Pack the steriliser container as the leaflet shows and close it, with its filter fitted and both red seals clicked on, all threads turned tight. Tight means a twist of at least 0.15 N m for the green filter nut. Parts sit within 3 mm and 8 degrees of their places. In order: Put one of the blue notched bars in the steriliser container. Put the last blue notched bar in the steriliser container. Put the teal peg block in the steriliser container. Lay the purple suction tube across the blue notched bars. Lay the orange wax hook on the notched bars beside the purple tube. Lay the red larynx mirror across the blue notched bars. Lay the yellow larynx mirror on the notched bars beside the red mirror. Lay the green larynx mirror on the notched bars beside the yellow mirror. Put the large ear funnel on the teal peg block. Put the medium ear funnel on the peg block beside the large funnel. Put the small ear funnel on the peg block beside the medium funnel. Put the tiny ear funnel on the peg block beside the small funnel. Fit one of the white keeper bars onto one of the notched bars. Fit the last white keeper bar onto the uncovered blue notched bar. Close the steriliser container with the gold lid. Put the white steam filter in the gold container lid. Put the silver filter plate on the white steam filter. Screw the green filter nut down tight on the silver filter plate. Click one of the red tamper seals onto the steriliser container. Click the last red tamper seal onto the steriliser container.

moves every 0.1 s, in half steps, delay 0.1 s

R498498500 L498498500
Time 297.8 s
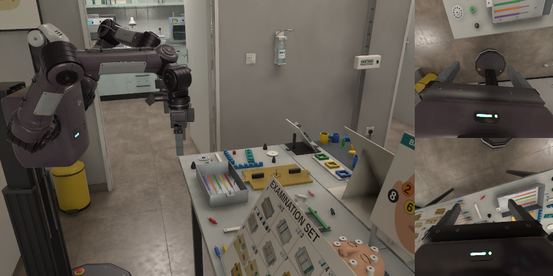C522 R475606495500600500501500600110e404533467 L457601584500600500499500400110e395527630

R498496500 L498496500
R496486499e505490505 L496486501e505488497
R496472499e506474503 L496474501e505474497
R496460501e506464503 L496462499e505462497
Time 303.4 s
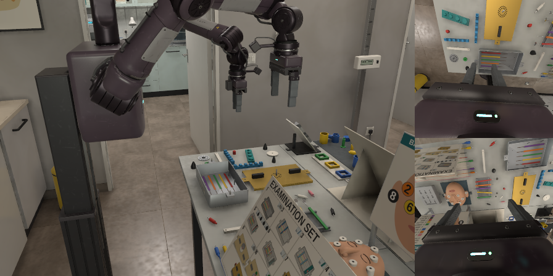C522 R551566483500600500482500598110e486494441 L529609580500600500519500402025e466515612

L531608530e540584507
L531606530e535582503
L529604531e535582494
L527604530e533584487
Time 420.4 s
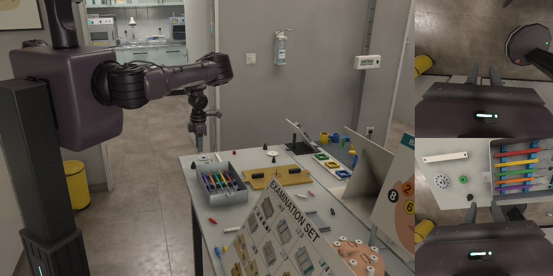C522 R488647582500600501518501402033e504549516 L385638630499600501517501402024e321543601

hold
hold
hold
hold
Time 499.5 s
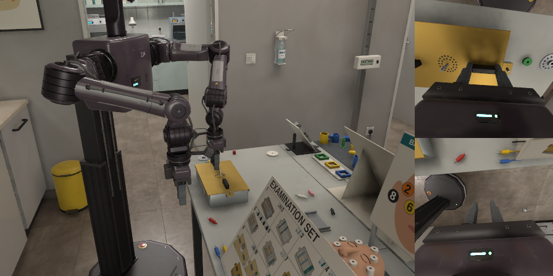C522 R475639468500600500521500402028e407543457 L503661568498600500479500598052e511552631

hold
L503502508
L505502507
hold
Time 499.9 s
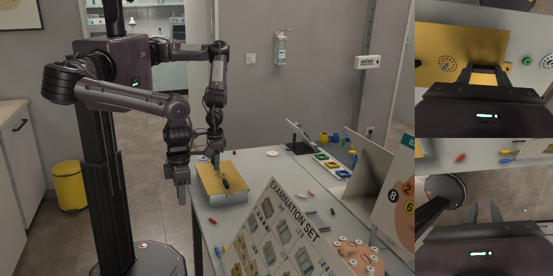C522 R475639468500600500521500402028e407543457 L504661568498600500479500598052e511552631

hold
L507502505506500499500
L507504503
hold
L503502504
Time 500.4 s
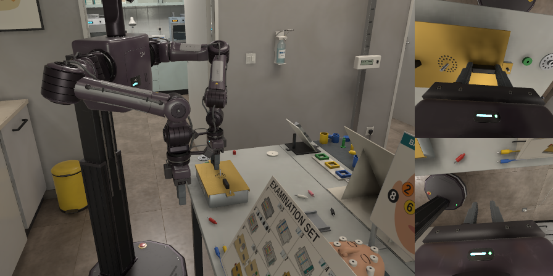C522 R475639468500600500521500402028e407543457 L504661568498600500479499598052e511552630

hold
hold
L499500504
hold
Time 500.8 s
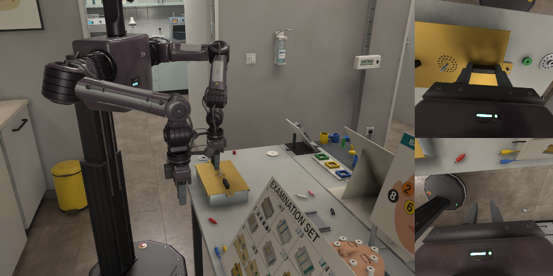C522 R475639468500600500521500402028e407543457 L504661568498600500479499598052e511552630

L497500507
hold
L495502509
L496502511
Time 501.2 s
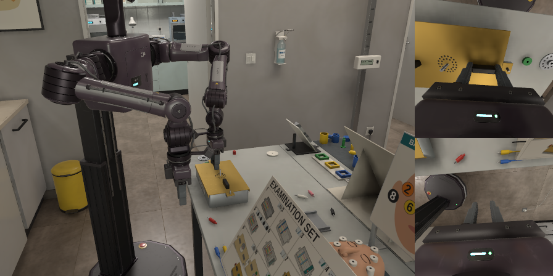C522 R475639468500600500521500402028e407543457 L504661568499600501479499598052e511552631

L496500511
L498500513
L500502514
hold
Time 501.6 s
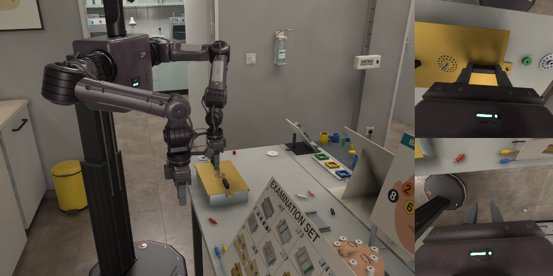C522 R475639468500600500521500402028e407543457 L503661568499600501479499598052e511552631

L501502516
L503502518
L505504517
L504504513
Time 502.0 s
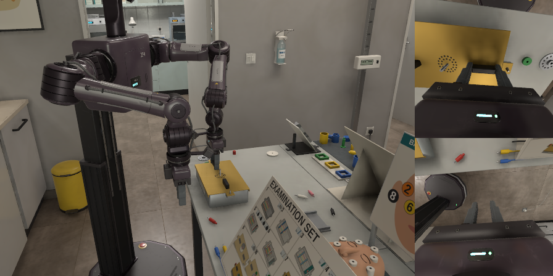C522 R475639467500600500521500402028e407543457 L504661568499600501479499598052e511552631

L504504511
L503504508504498501500
L503504506
L501504504
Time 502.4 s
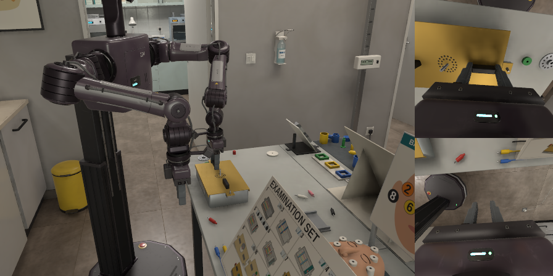C522 R475639468500600500521500402028e407543457 L504661568499600501479499598052e511552631

L500504502504500499500
L498502500504502499500
L496502501504504501500
L498502502504506501500
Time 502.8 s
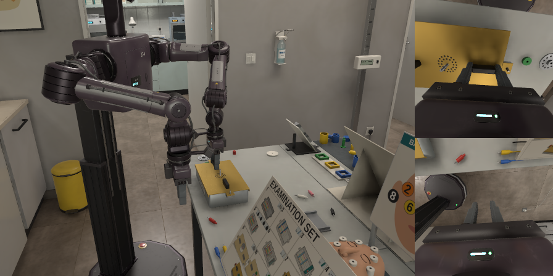C522 R475639468500600500521500402028e407543457 L504661568499600501479499598052e511552630

L498502502
L498502500
L500500500
hold
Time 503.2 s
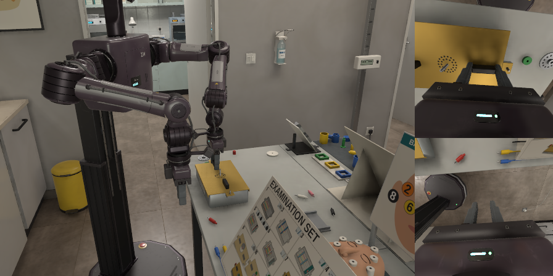C522 R475639468500600500521500402028e407543457 L504661568499600501480499598052e511552630

L499502496
L499502494
hold
L499500492
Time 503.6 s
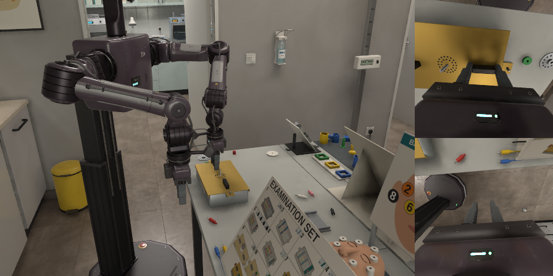C522 R475638468500600500521500402028e407543457 L504661568499600502480498598052e511553629

L498500490
L496500490
L497500494500502500500
L495500497500500498500
L496500499498498498500
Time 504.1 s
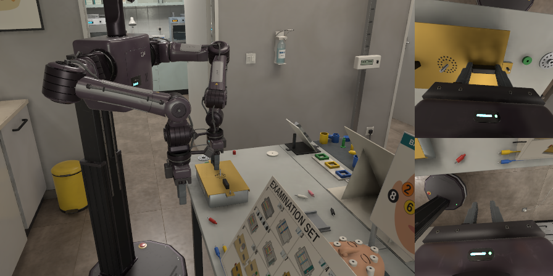C522 R475639468499600500521500402028e407543457 L504661568499600502480498598052e511552629

L495498497
L495494495
L492492491
L492494491
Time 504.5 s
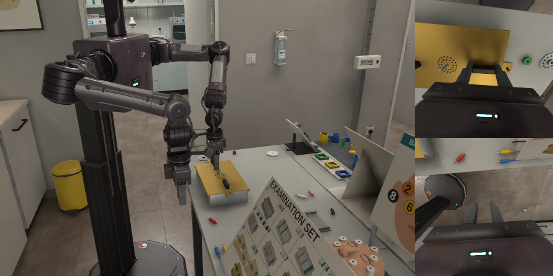C522 R475639468499600500521500402028e407543457 L503661568499600501480499598052e511553629

L493498493498498500500
L493500493
L492500491
L488500492
hold
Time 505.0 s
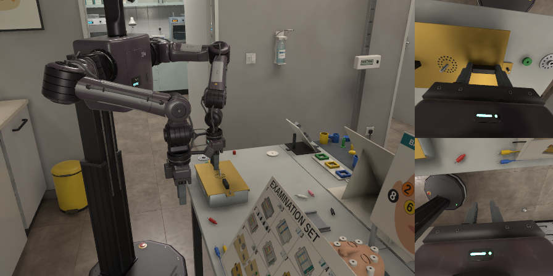C522 R475638468500600500521500402028e407543457 L503661568500600501479499598052e511553629

L489500494500502500500
L491500497500504502500
L494500499
L496500503500502502500
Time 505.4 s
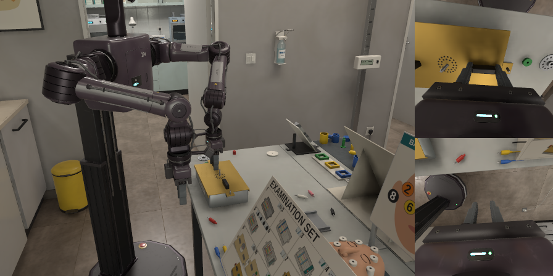C522 R475639468500600500521500402028e407543457 L503661568500600501479499598052e511553630

L498500502500498502500
L501500504500492502500
L501500504500490500500
L501500504500492500500
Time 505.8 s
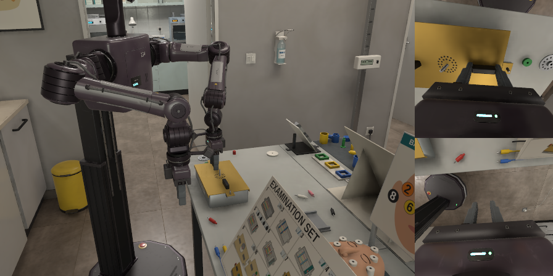C522 R475639468500600500521500402028e407543457 L503661568499600501478499597052e511553630

L501500506500498500500
L501502504
L499502506
L499500506
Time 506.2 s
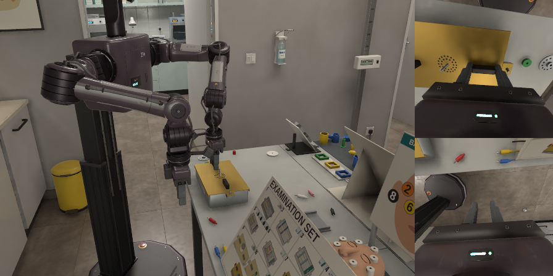C522 R475639468500600500521500402028e407543457 L503661568499600501477499597052e511553631

L499500508
L499502508
L500502510
L500500512
L502502514
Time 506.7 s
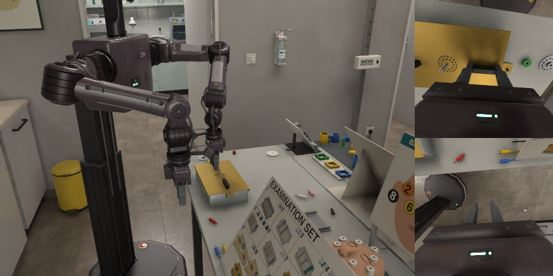C522 R475639468500600500521500402028e407543457 L503661568499600500477499597052e511553631

L503502516
L503502518
L505500519
L503498516502502500500
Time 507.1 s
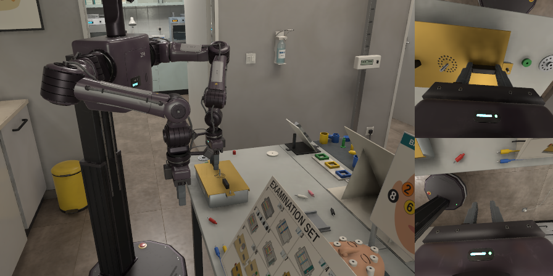C522 R475639467500600500521500402028e407543457 L503661568499600500478500597052e511553632

L502496510502506500500
hold
hold
L499500506502500500500
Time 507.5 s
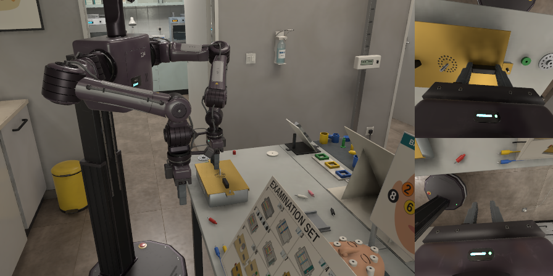C522 R475639468500600500521500402028e407543457 L503661569499600500479500598052e511553632

L499502504502496500500
L498502502502492500500
hold
L500502502502498500500
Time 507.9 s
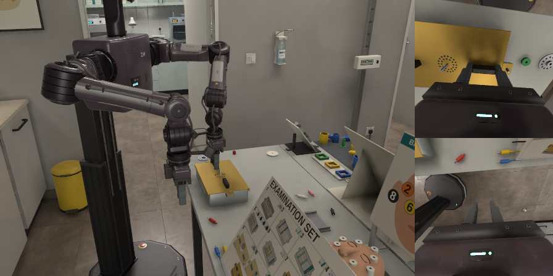C522 R475639468500600500521500402028e407543457 L503661569499600500478500598052e511553632

L500502502502504500500
L500502502502506500500
L498502502
L499502504
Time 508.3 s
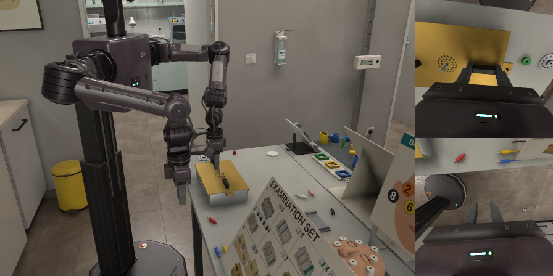C522 R475639468500600500521500402028e407543457 L503661569499600500479500598052e511553632

L500502502
hold
L503500504
L504500501
L506500501
L508502501
hold
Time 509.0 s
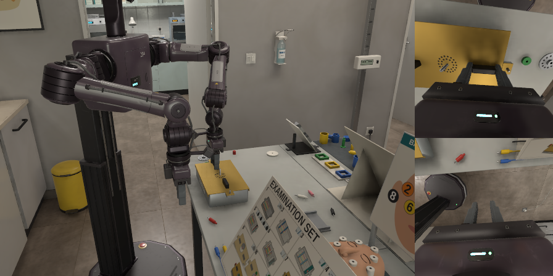C522 R475639468500600500521500402028e407543457 L504661569499600500479499598052e511553632

L512502498
L513502496
L500498502498500498500
hold
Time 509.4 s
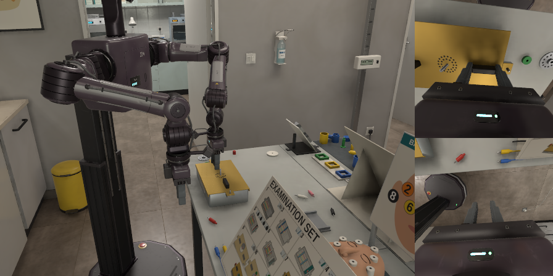C522 R475639468500600500521500402028e407543457 L504661569499600501480499598052e511553632

hold
hold
hold
L498500500500500500510
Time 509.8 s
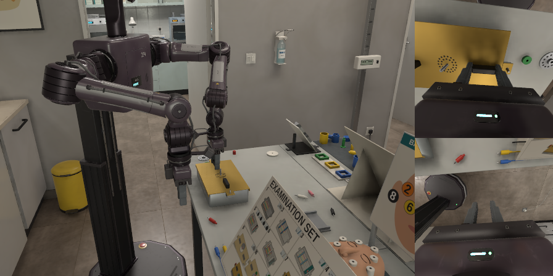C522 R475639468500600500521500402028e407543457 L504661569499600501480499598052e511553632

hold
hold
hold
L498496502
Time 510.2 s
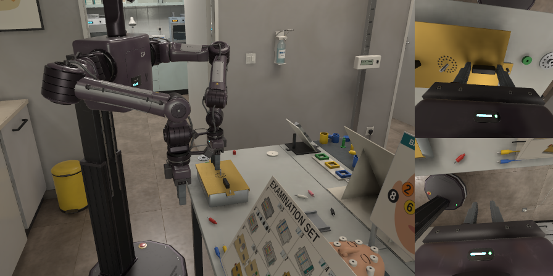C522 R475639468500600500521500402028e407543457 L504661569499600501480499598062e511553632

L498482502
L499462504500500500518
L506438509
L518428519500494500500
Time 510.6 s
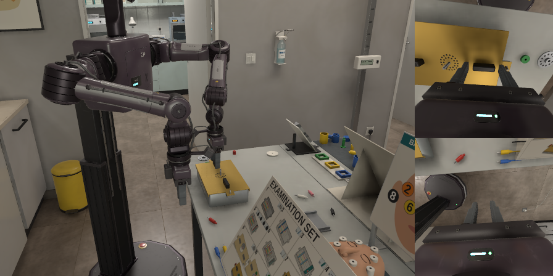C522 R475639468500600500521500402028e407543457 L504656569499600501480499598080e512549634

L545446537500472500500
L569474557500452500500
L587494570500442500500e495496562
L594504575500440500500e493500554
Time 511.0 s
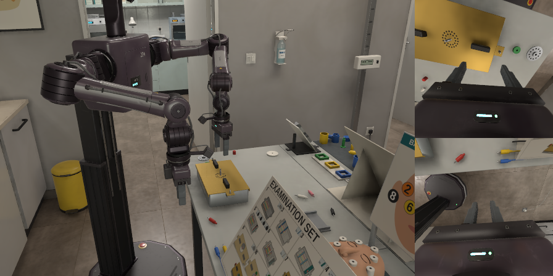C522 R475639468500600500521500402028e407543457 L516646578499600500456499590080e511545647

L596506574500440500500e494506546
L595506577500442500500
L595508577500442498500
L595508577500440498500
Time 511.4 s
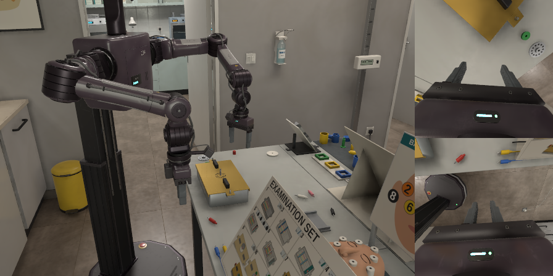C522 R475639468499600500521500402028e407542457 L537648595499600500421499561080e509547656

L596506574500440500500
L594506575502442500500
L594506575502442498500
L594506573502442498500
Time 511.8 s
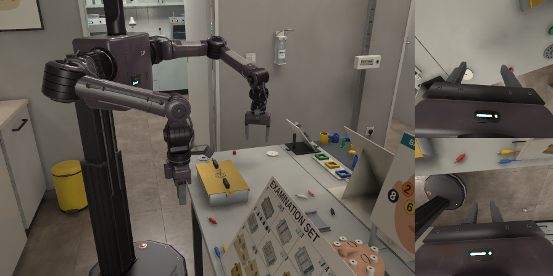C522 R475639468500600500521500402028e407542457 L559649611499600500402499520080e509551657

L583518567500446498500
L567532555500452498500e513536433
L540544534502472500500e506540430
L519546513502492498500e502542445
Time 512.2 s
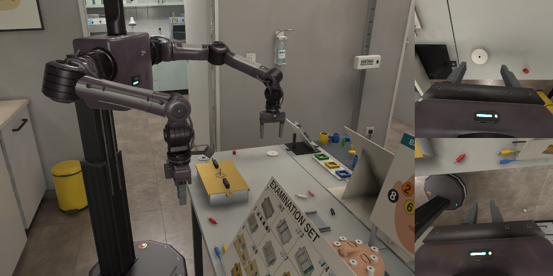C522 R475639468500600500521500402028e407543457 L576655624499600499402499481080e511558645

L503538504
L498520502
L494510501
hold
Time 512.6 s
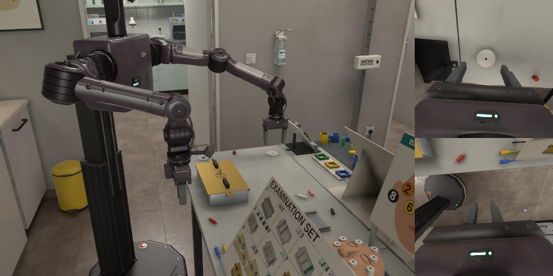C522 R475639468500600500521500402028e407543457 L578662625500600500402500480080e510562641

L494500501
hold
L494502501
L490514500
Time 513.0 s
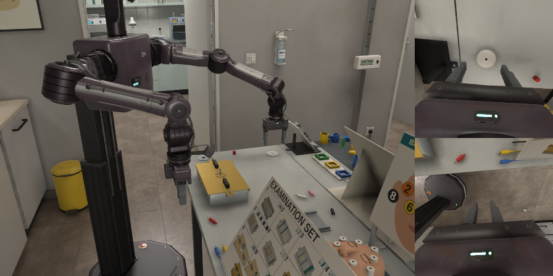C522 R475639468500600500521500402028e407543457 L578663625500600500402500480080e510563641

L486530498
L487540498498502500500
L490542500
L492536499
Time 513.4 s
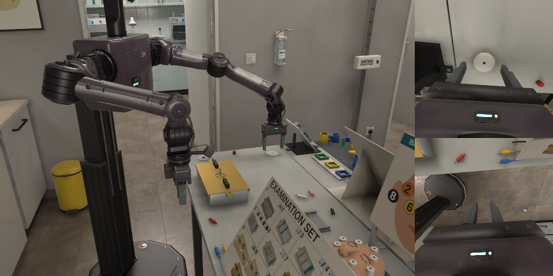C522 R475639468500600500521500402028e407543457 L577671624499600499402499481080e509568638

L494526501
L494514501
L492504501
L492500503
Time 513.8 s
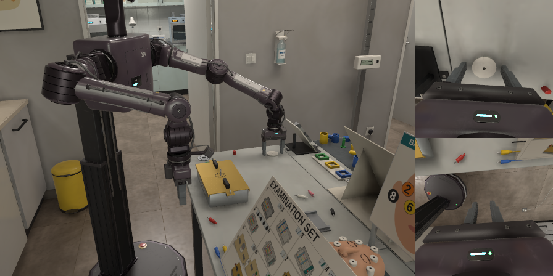C522 R475639468500600500521500402028e407543457 L577676624499600499402499481080e508573633

hold
hold
L494496501500500500496
hold
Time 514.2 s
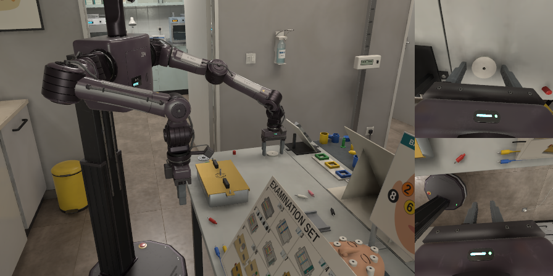C522 R475639468500600500521500402028e407543457 L577676624499600499402499481080e508573632

hold
hold
hold
L492496503500500500496
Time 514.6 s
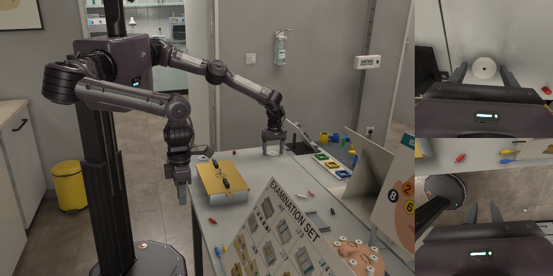C522 R475639468500600500521500402028e407543457 L577676624499600499402499481076e508573632

hold
L492498501500500498496
hold
L492496503500498500496
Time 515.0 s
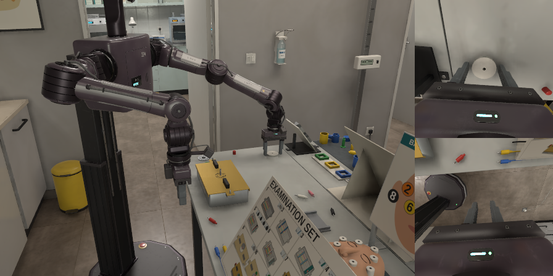C522 R475639468500600500521500402028e407543457 L577676624500600500402500481068e508573633

hold
L492496501500500500496
hold
L492496503500500500496
